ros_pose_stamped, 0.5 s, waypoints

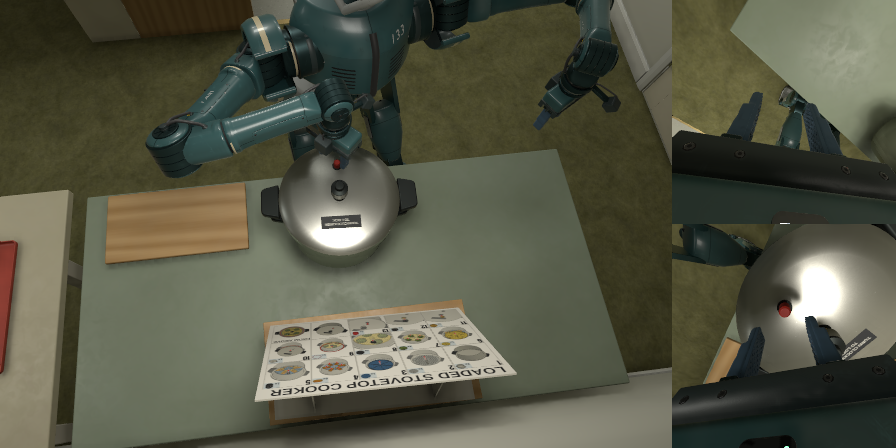R 283 -146 1030, 1 0 -100, 86 51 1, 50. L 362 360 1020, 0 0 -100, 28 -96 0, 50. Base. Camera 746 -326 1962, -31 13 -94, 36 93 1
right_pose: {position: {x: 0.2832, y: -0.1460, z: 1.0301}, orientation: {x: 0.493, y: 0.870, z: 0.001, w: 0.005}}
right_gripper: {position: 0.0498}
left_pose: {position: {x: 0.3616, y: 0.3602, z: 1.0203}, orientation: {x: 0.990, y: 0.140, z: -0.001, w: 0.000}}
left_gripper: {position: 0.0501}
base: {forward: 0.0000, left: 0.0000, turn_left: 0.000}

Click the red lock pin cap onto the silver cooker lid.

right_pose: {position: {x: 0.2921, y: -0.2476, z: 1.1211}, orientation: {x: 0.492, y: 0.870, z: 0.001, w: 0.005}}
right_gripper: {position: 0.0701}
left_pose: {position: {x: 0.3614, y: 0.3599, z: 1.0205}, orientation: {x: 0.990, y: 0.140, z: -0.001, w: 0.000}}
base: {forward: 0.0000, left: -0.0002, turn_left: 0.000}
